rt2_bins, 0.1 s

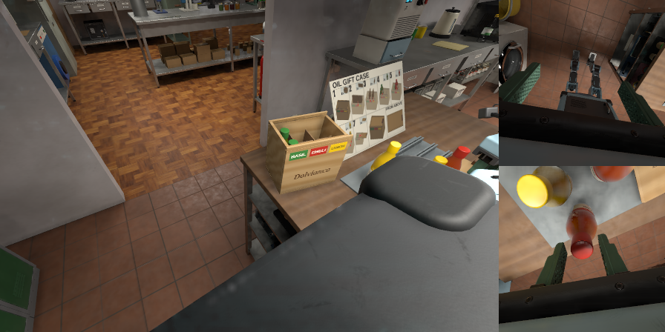R 97 -724 1041, -1 -1 -100, -28 -96 1, 45. L 414 122 1383, 0 0 -100, 0 -100 0, 110. Base. Head -33 44. Camera 95 -45 1437, 60 -39 -70, -54 -84 0

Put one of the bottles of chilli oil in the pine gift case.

0 128 128 127 128 128 128 151 128 128 128 128 128 128 0 128 128 128 128 128
